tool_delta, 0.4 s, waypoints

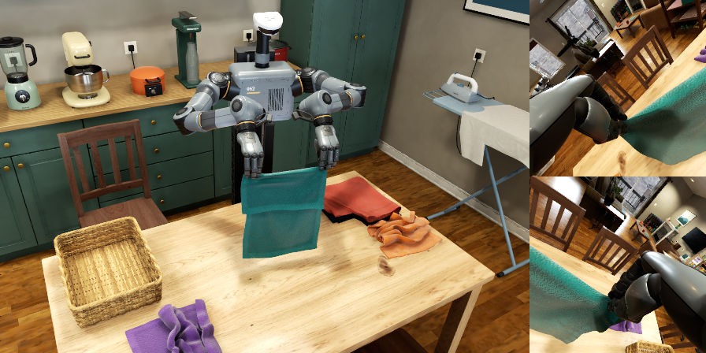R -5 752 1231, 3 99 -13, 23 -13 -96, 1, tips 17 32 123, 24 48 124, 6 51 126, -13 48 121. L 223 751 1290, 3 99 -13, -23 13 96, 0, tips 16 -34 124, 24 -49 125, 6 -50 124, -13 -47 121. Base. Camera 1915, 2 53 85, 100 -3 0

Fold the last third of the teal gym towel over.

R500533515496500500499t504533486i499481490m500487493r500500500 L500467516504500500500t505465484i498521490m500510495r500500500 B500500500
